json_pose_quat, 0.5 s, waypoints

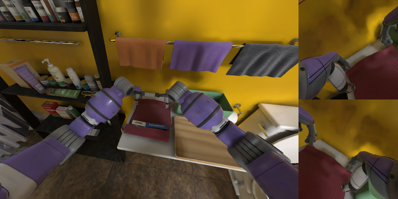R 619 -27 75, 4 5 -100, 100 0 4, 47, tips 15 16 124, 24 78 125, 6 78 125, -10 40 65. L 620 154 75, 5 -6 -100, -100 0 -5, 48, tips 15 -16 124, 24 -78 126, 7 -79 125, -10 -40 66. Base. Head 9 45. Camera 174 13 534, 70 11 -70, 16 -99 0
{"right": {"position": [0.619, -0.027, 0.075], "rotation": [0.003, -0.705, -0.708, -0.034], "gripper": 0.047, "thumb": [0.015, 0.016, 0.124], "index": [0.024, 0.078, 0.125], "middle": [0.006, 0.078, 0.125], "ring": [-0.010, 0.040, 0.065]}, "left": {"position": [0.620, 0.154, 0.075], "rotation": [0.004, 0.707, -0.707, 0.036], "gripper": 0.048, "thumb": [0.015, -0.016, 0.124], "index": [0.024, -0.078, 0.126], "middle": [0.007, -0.079, 0.125], "ring": [-0.010, -0.040, 0.066]}, "base": [0.000, 0.000, 0.000], "head": [0.161, 0.779]}

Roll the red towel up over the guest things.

{"right": {"position": [0.667, -0.033, 0.054], "rotation": [0.001, -0.707, -0.707, -0.002], "gripper": 0.048, "thumb": [0.015, 0.015, 0.124], "middle": [0.007, 0.078, 0.125], "ring": [-0.010, 0.041, 0.066]}, "left": {"position": [0.671, 0.159, 0.053], "rotation": [0.000, 0.706, -0.708, 0.000], "thumb": [0.015, -0.015, 0.124], "index": [0.024, -0.078, 0.125]}, "head": [0.163, 0.779]}
